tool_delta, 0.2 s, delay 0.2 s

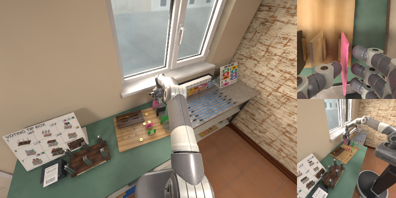R 89 836 832, -4 99 11, -33 -11 94, 14, tips 0 -20 176, 30 18 178, 0 18 178, -30 18 178. Base. Camera 963, 0 70 71, 100 0 0

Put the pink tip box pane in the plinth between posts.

R500500500500500500486t500507500i500492500m500492500r500492500 B500500500
